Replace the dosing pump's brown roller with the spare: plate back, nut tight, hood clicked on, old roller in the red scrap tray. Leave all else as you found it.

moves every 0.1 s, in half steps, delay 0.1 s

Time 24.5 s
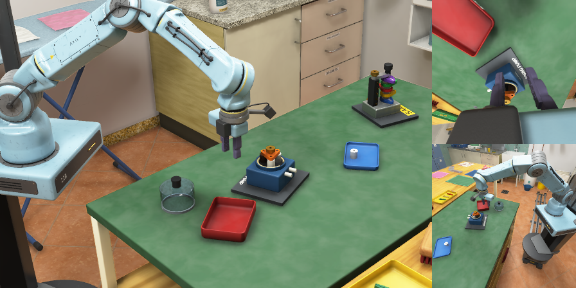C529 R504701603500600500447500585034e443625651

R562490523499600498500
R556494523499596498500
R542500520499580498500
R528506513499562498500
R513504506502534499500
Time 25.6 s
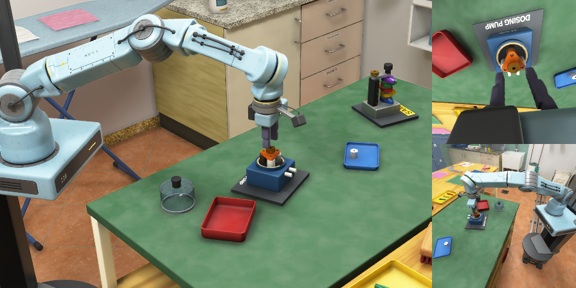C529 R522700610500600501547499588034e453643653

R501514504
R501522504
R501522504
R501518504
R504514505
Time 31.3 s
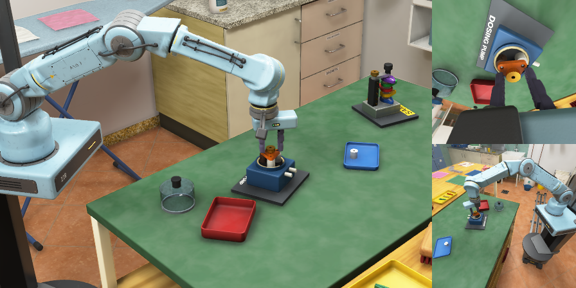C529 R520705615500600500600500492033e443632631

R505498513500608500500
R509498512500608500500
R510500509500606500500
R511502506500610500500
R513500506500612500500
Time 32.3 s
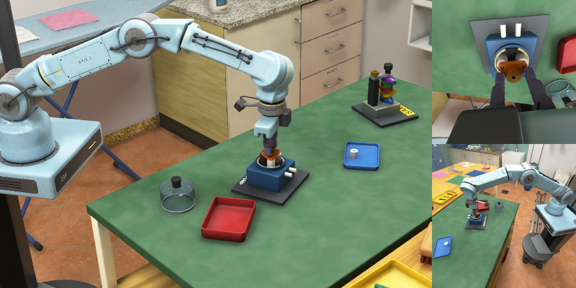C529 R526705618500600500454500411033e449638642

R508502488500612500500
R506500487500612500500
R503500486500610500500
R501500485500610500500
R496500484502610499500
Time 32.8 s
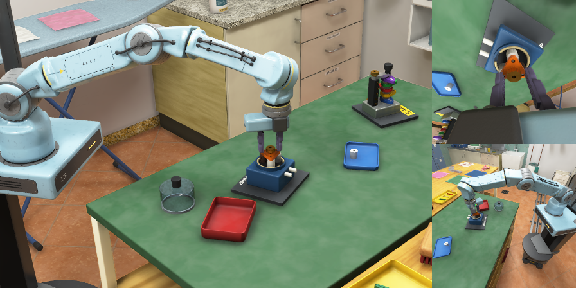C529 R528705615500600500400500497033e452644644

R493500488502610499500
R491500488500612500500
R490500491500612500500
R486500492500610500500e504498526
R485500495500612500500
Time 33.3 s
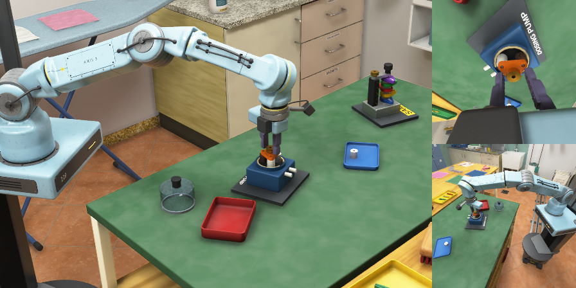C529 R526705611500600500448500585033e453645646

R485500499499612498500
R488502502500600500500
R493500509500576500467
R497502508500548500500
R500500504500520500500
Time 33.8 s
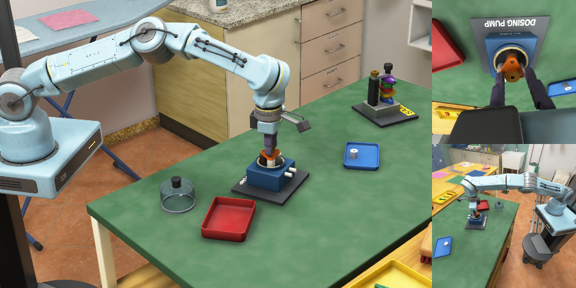C529 R523706612500600500542500591029e454645655

hold
hold
hold
hold
hold
R502500499500474500500
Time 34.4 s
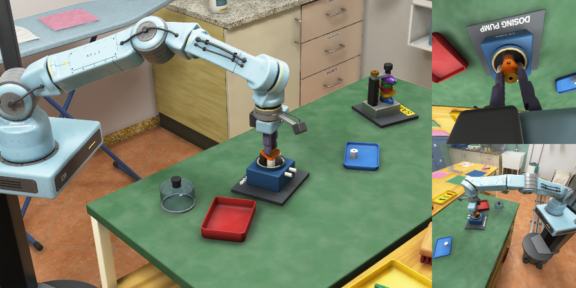C529 R522706612500600500547500588021e454645655

R506500498500444500500
R508500499500418500500
R511500500500398500500
R511500502500390500500
R512500504500388500500
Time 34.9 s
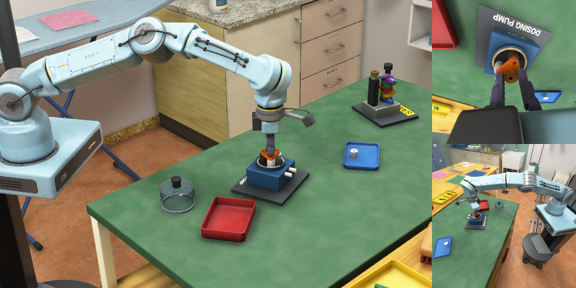C529 R524706612500600500490500600021e453644651

R511500506500390500500
R509500507500390500500
R508500510500388500500
R506500510500390500500
R502500512500388500500
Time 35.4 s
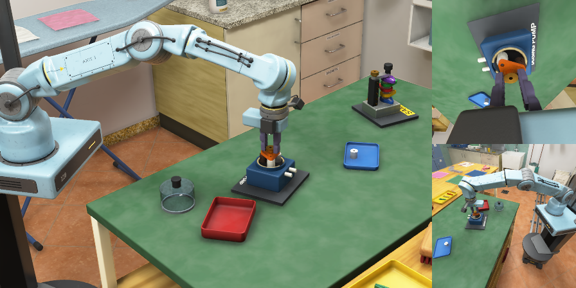C529 R526705613500600500409500540021e452643645

R500500511500388500500
R498500511500388500500
R497500510500390500500
R495500508500390500500
R492500507500388500500
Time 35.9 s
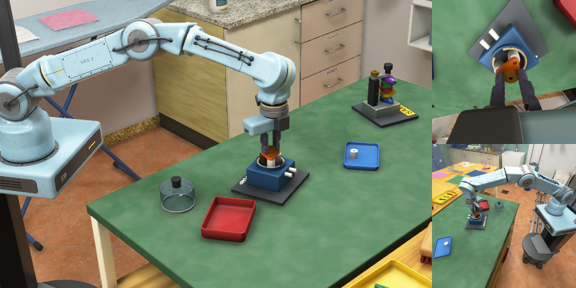C529 R526705616500600500419500441021e450640642

R491500505500388500500
R491500504500388500500
R490500502500388500500
R491500499500388500500
R490500497500392500500
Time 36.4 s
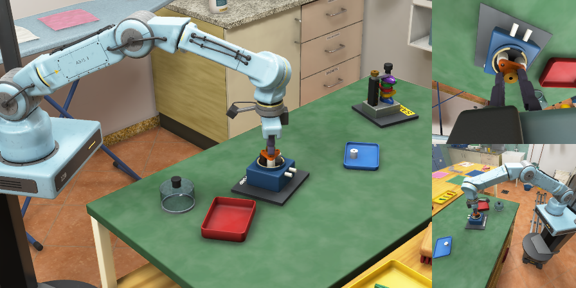C529 R523705617500600500513500401021e447635638

R492500495500392500500
R493500494500394500500
R495500493500394500500
R496500491500392500500
R499500492500396500500
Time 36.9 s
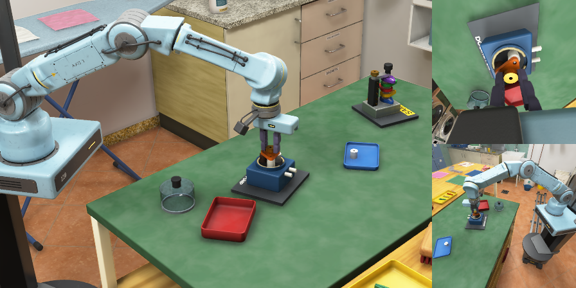C529 R521705615500600500591500459021e444633632

R501500491500398500500
R503500492500408500500
R504500494500424500511
R503500497500450500500
hold
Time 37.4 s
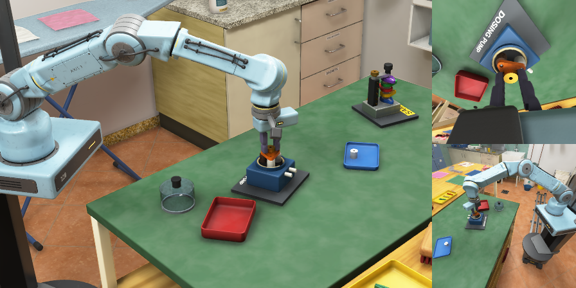C529 R521705613500600500589500545021e443635626

R502500499500496500500
hold
hold
hold
R496500501499528498500
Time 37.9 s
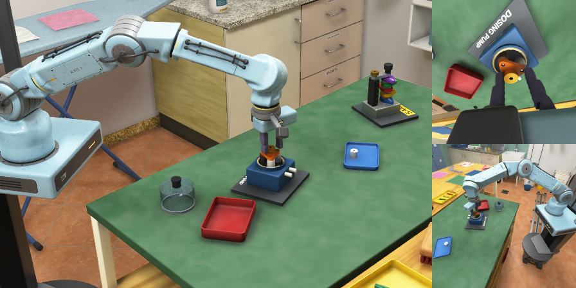C529 R521705613500600500584500554032e443635626

R493500503499556498500
R492500507500580500500
R497500510500596500500
R501500513500602500500
R503500514500606500500
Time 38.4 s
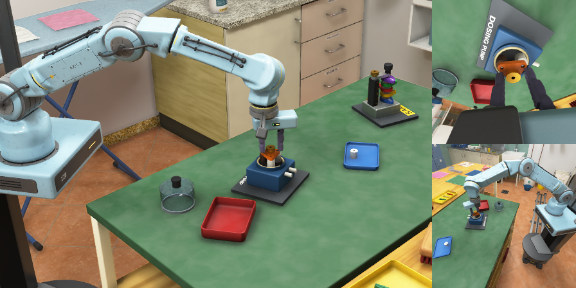C529 R520705614500600500600500501032e442632629

R505500513500608500500
R509500512500606500500e509504535
R510498509499606498500
R512500508500608500500
R512500504500610500500
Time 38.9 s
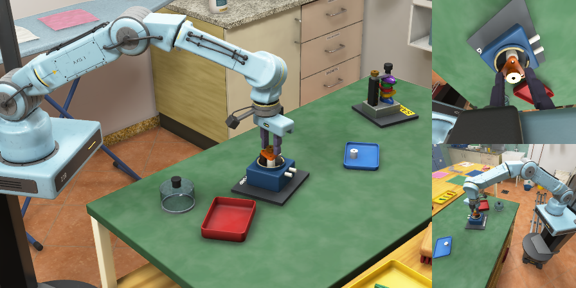C529 R522705618500600500554500416032e445632637

R515502501500612500500
R515500501500612500500
R514500497500612500500
R512500493500612500500
R511500489500614500500
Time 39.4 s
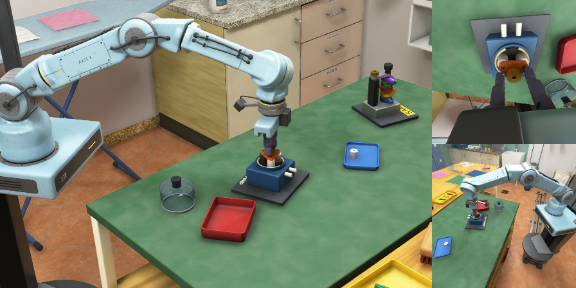C529 R526705618500600500454500411032e449638642

R510502487500612500500
R506500487500610500500
R503500486499610498500
R501500485501612497500
R496500484502612499500
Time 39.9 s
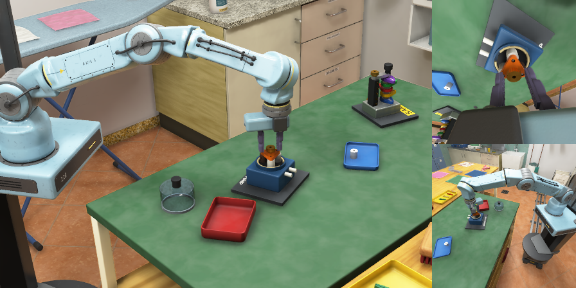C529 R528705615500600500400500496032e452644644

R492500486500612500500
R491500488500612500500
R490500491500612500500
R486500491500612500500
R486500497502612499500
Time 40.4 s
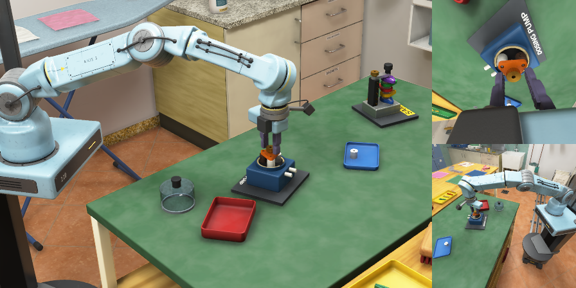C529 R526705611500600500448500586032e453645646

R485500499499612498500
R488500502500598500500
R493500509500578500467e504506528
R497502508500550500500e504508522
hold
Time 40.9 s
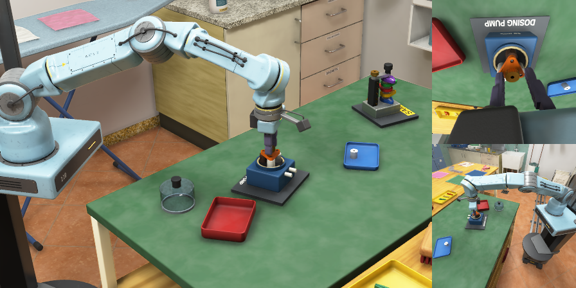C529 R523705611500600500538500592032e453645653

R500500500500504500500
hold
hold
hold
hold
hold
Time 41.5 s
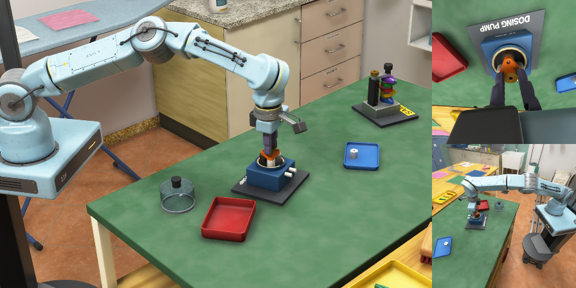C529 R522705612500600500547500588021e454645655

hold
hold
R499500498
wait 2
R501500497500474500500
R505500496500444500500
R507500497500416500500
R510500498500396500500
R511500500500388500500
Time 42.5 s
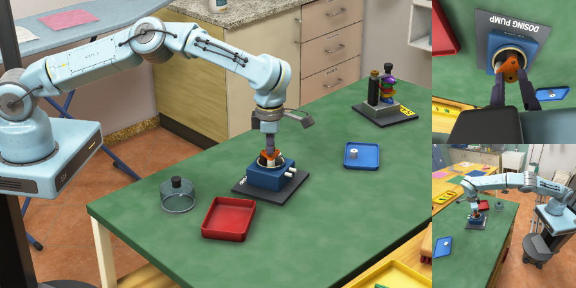C529 R524705612500600500501500600021e453644652

R510500503500388500500
R510500503500388500500
R508500505500388500500
R507500506500388500500
R505500509500390500500
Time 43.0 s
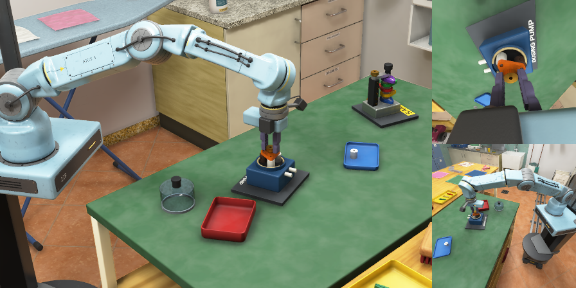C529 R526705613500600500413500550021e452644646

R502500510498388501500
R499500509500388500500
R497500510500388500500
R497500508498390501500
R494500507498390501500
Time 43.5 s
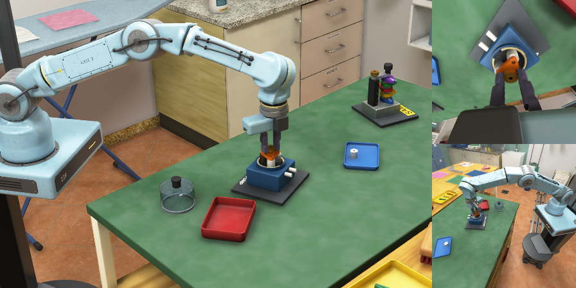C529 R526705616500600500414500449021e450641643

R491500505500388500500
R491500504500388500500
R490500502500388500500
R489500500500390500500
R490500497500390500500
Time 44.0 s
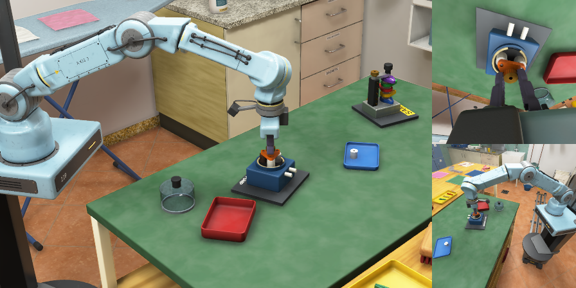C529 R524705617500600500502500400021e447636639

R490500495498390501500
R491500493500392500500
R493500492500394500500
R495500491500394500500
R496500491500396500500
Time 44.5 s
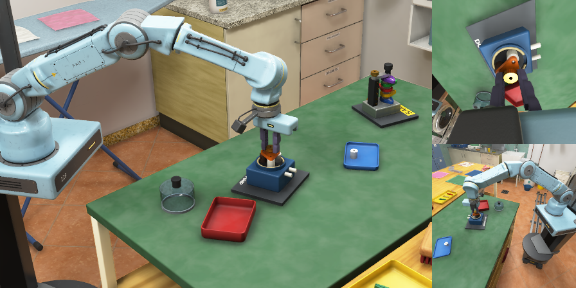C529 R521705616500600500587500450021e444633633

R498500490500394500500
R500500489500396500500
R501500491500408500500
R502500493500426500511
R502500495500450500500
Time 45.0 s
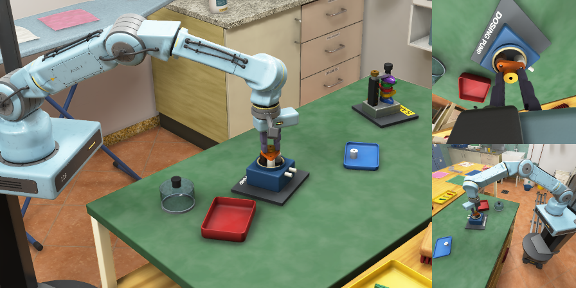C529 R521705613500600500589500545024e443635626

hold
R500500500500496500500
hold
hold
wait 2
R496500501500526500500
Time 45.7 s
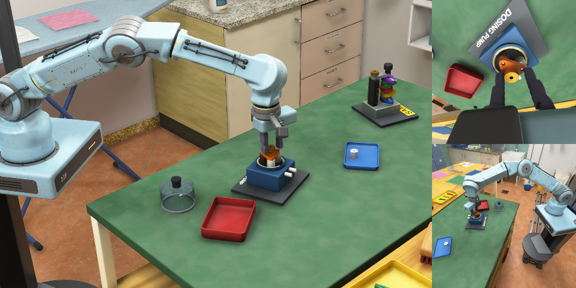C529 R521705613500600500585500553032e443635626

R491500504500556500500
R492500507500578500500
R495500510500594500500
R501500513500602500500
R503500514499606498500
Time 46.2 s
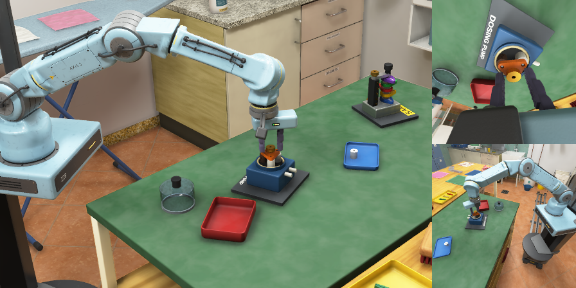C529 R520705614500600500600500492032e443632630

R505500513499608498500
R509500512500606500500
R513500510500608500500
R512500508500610500500
R513500506500610500500
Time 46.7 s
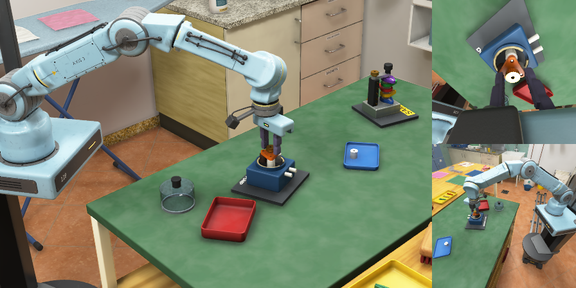C529 R522705618500600500545500411032e445633637

R513500501500612500500
R515502499500612500500
R516500496500612500500
R513500495502612499500
R511500489502612499500
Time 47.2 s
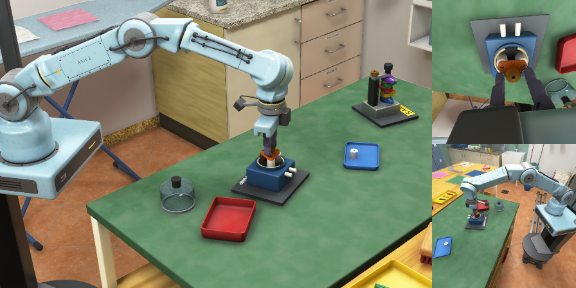C529 R526705618500600500454500411032e449638641

R508500486500612500500
R508502486500612500500
R503500486500612500500
R499500485500610500500
R497500486500610500500
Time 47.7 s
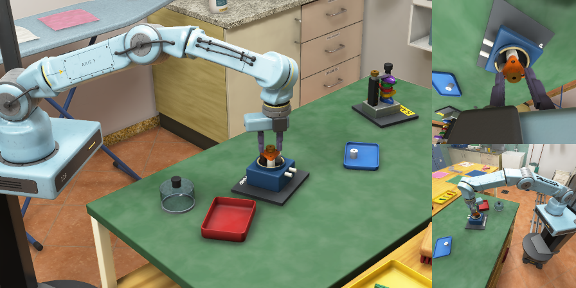C529 R528705614500600500400500507032e452644643

R494500485500612500500e505508513
R491500487502610499500e505504518
R488500492501610497500e502494521
R486500492500612500500
R486498497500612500500
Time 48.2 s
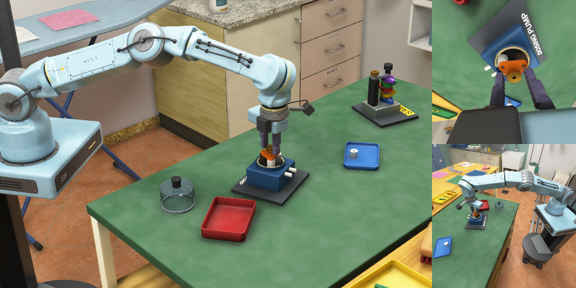C529 R526705611500600500448500586032e453645647

R484502498500614500500
R489500504500598500500
R492500507500578500468
R497502508500548500500
R500502504500520500500
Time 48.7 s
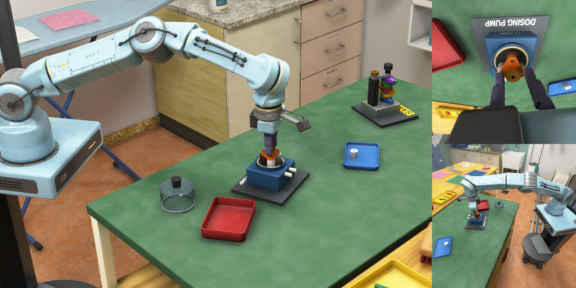C529 R522705611500600500543500590030e453645654

hold
hold
R499500498
hold
hold
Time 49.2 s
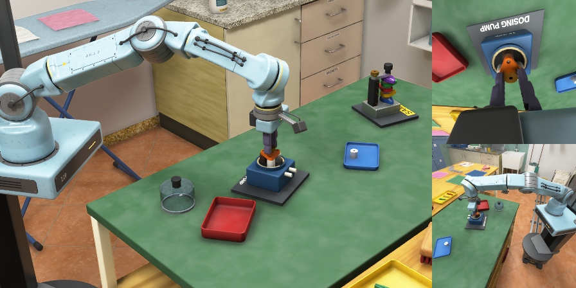C529 R522705612500600500547500588021e453645654

R501500497500474500500
R505500496500444500500
R507500497500416500500
R510500498500398500500
R511500500500390500500
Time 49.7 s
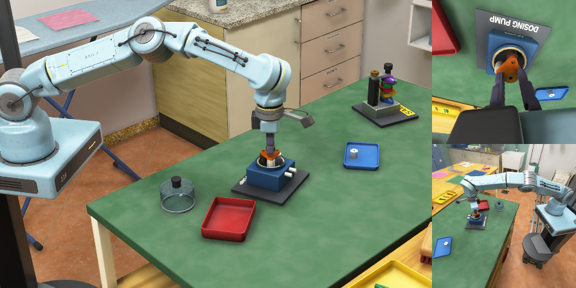C529 R524705612500600500501500600021e453644651

R511500502500388500500
R510500503500388500500
R508500505499388498500
R507500508499388498500
R505500509498390501500
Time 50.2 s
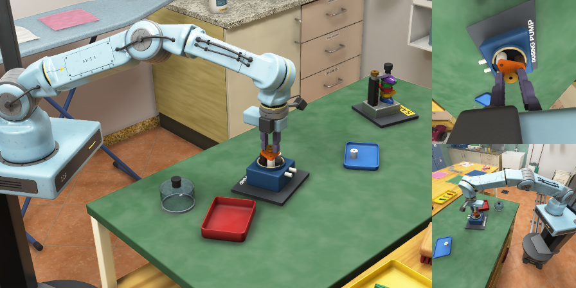C529 R526705613500600500413500550021e452643646

R502500510498388501500
R499500509500390500500
R497500510500390500500
R497500508500388500500
R494500507500390500500
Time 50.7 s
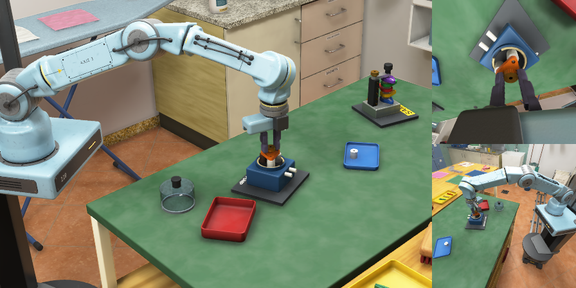C529 R526705616500600500419500441021e450640642

R491500505500388500500
R491500504500388500500
R490500502500388500500
R489500500498390501500
R490500497500388500500
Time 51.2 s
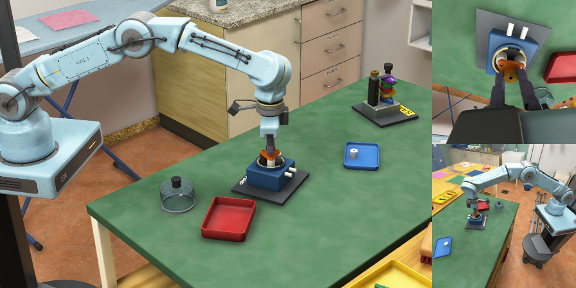C529 R523705617500600500512500401021e446635638

R490500495500390500500
R491500493498392501500
R493500492500394500500
R495498491500394500500
R496498489500394500500
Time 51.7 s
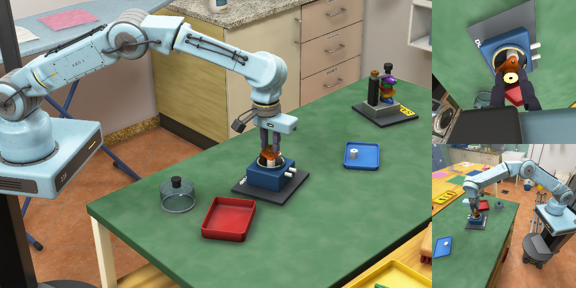C529 R521705615500600500591500459021e444633631

R498498490500396500500
R500498489500398500500
R501498491500406500500
R502498493500424500500
R502500495500450500500
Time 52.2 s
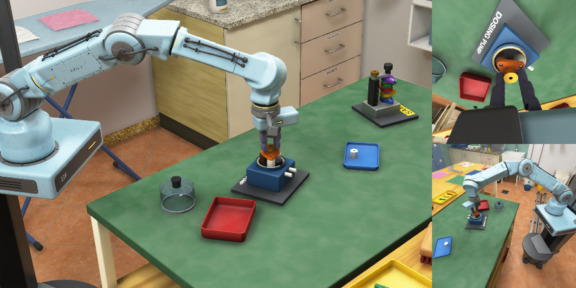C529 R521704613500600500592500539021e442634627

R501500497500478500500
hold
hold
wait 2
R501500502
hold
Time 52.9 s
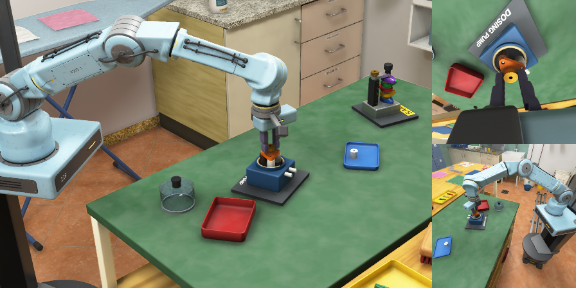C529 R521704613500600500585500553021e442635626

R501500502
hold
hold
R494490500500510500500
R484482502500526500500e487470511
R458486503500554500500e477442528
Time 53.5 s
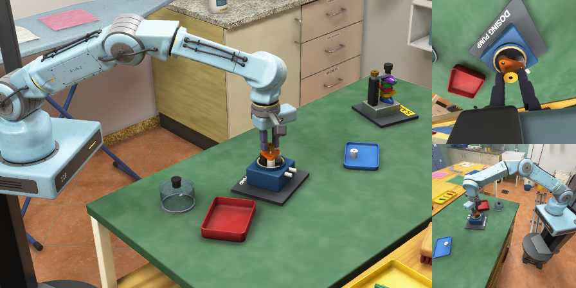C529 R520702613500600500589500545021e441632627

R437498503500582500500e464426533
R423504502500594500500
R421510500500596500500
R429518504500600500500
R439524504500602500500
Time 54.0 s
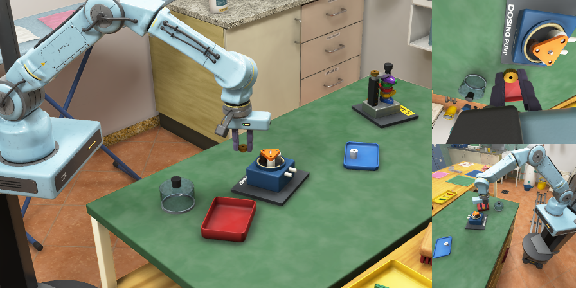C529 R502704614500600500596500471021e433617633

R452536503500602500500
R461546504500602500500
R475558503501602502500
R487566501501602502500e534530534
R496562501500588500500
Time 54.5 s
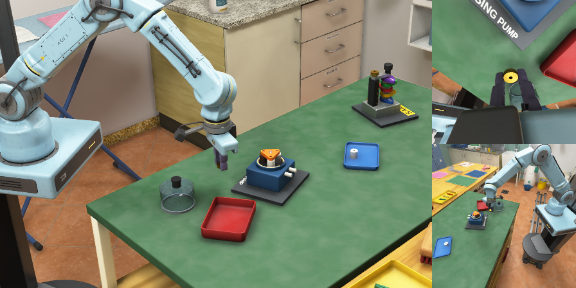C529 R492718614500600500521500402021e434615642

R503550501500566500500
R502530499500538500500
R502512499500514500500
hold
hold
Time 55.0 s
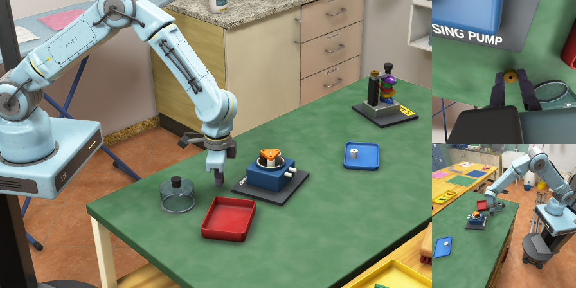C529 R492725615500600500488500401021e438620645

R500508500
R500518500
R500518500
R500512500500500500514
R500506500
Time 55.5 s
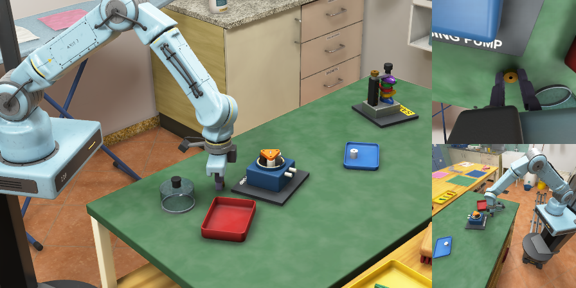C529 R492728614500600500489500401023e440621644

hold
hold
hold
hold
R499486503
R502470506
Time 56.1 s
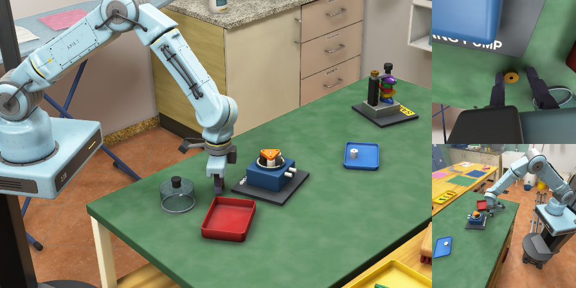C529 R492728614500600500489500401035e439621644

R509452507500498500500
R519438505500496500519
R537432507500494500500
R557434508500494500500
R571446511500494500500
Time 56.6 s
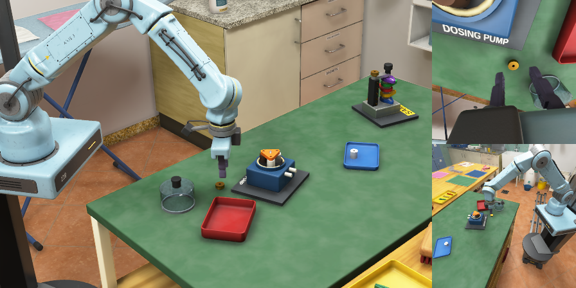C529 R498713616500600500492500400051e437617647

R579452510500494500500
R583460511500494500500
R581468510500494500500
R566486509500494500500
R545502506
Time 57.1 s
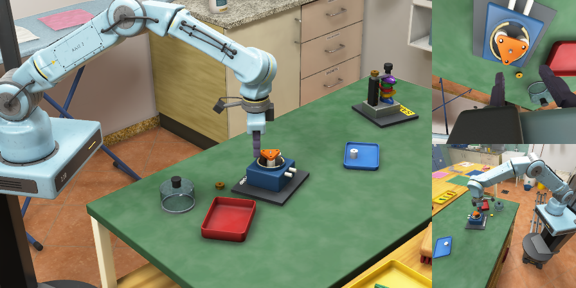C529 R519702619500600500498500400054e446631646

R524506501500498500500
hold
R500498500
hold
R500502500
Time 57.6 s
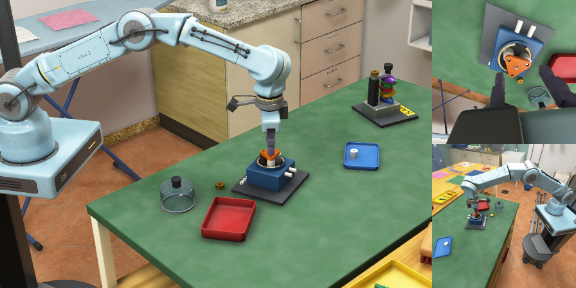C529 R524703620500600500499500400054e448635645

R499514498
R500526496
R502528493
R499520492
R498510494
